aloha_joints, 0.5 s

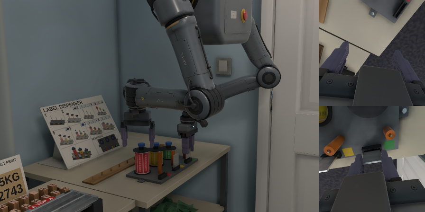R joints -31 18 -14 110 -28 -74 48, 203 -203 850, 0 0 -100, 0 -100 0, 39. L joints -25 -2 -11 120 -48 -99 -13, 246 117 954, 0 0 -100, -94 -34 0, 94. Torso joints 632. Base. Camera -547 1247 1347, 52 -84 -18, -85 -52 -2
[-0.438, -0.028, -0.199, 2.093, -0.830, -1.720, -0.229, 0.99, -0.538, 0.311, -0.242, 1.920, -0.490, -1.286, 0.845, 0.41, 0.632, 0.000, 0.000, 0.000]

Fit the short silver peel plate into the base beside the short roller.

[-0.438, -0.029, -0.199, 2.094, -0.830, -1.721, -0.229, 0.99, -0.525, 0.326, -0.266, 1.892, -0.467, -1.264, 0.846, 0.00, 0.632, 0.000, 0.000, 0.000]
